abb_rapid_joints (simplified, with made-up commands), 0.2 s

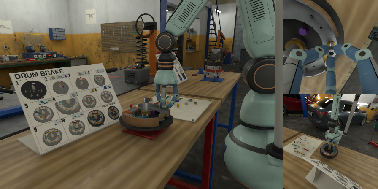R joints -12 3 134 -3 37 -150, 308 65 105, 0 -1 -100, -96 27 0, 11, tips 0 -12 146, 12 7 146, -12 7 146. Torso joints 289. Base. Camera -9 787 355, 49 -83 -25, -86 -51 -1
MoveAbsJ [-11.9,2.6,133.8,-3.0,37.0,-150.0], v10, fine, tool0;
g_MoveTo 10.6;
Set_thumb [0.0,-12.0,145.8];
Set_index [12.2,7.5,145.8];
Set_middle [-11.7,7.1,145.9];
Set_torso [289.0];
Set_base [0.0,0.0,0.0];

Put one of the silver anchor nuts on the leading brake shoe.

MoveAbsJ [-11.7,2.9,134.2,-2.7,36.1,-150.2], v20, fine, tool0;
g_MoveTo 8.8;
Set_thumb [0.0,7.3,134.0];
Set_index [-12.8,-7.3,127.7];
Set_middle [13.3,-7.7,127.7];
Set_base [0.1,0.0,0.0];
